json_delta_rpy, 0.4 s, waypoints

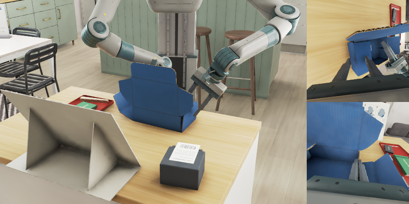R 526 -106 48, 82 -30 -49, -35 -94 0, 2. L 571 117 80, -19 -50 -85, -29 -79 53, 57. Base. Camera 1872 182 674, -90 -15 -40, -15 99 -2

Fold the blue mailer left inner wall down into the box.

{"right": {"position": {"x": 1.3, "y": -1.5, "z": -8.0}, "rotation": {"roll": -0.2, "pitch": -0.8, "yaw": 0.1}, "grip": 0.00}, "left": {"position": {"x": -5.0, "y": -16.0, "z": -22.9}, "rotation": {"roll": 21.2, "pitch": -7.6, "yaw": -1.4}, "grip": 0.33}, "base": {"forward": 0.0, "left": -0.1, "turn_left": 0.0}}
